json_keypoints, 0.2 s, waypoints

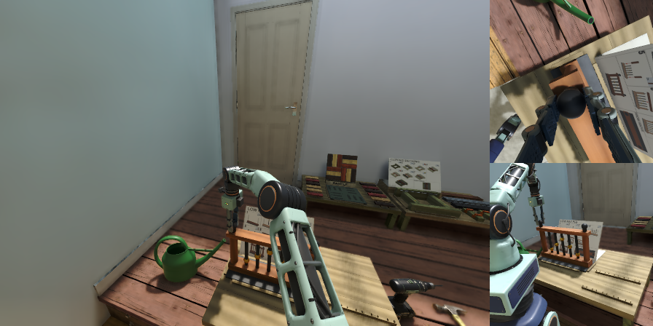R 676 106 496, 0 0 -100, 83 -56 0, 37. Base. Camera 12 124 1066, 93 -11 -34, -12 -99 0
{"arm": {"points": [676.0, 105.6, 615.6, 652.6, 122.0, 495.6, 700.1, 89.9, 495.6]}, "base": [0.0, 0.0, 0.000]}

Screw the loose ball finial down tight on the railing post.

{"arm": {"points": [675.9, 105.6, 615.7, 647.5, 125.4, 495.7, 705.1, 86.5, 495.7]}, "base": [-0.1, 0.0, 0.001]}
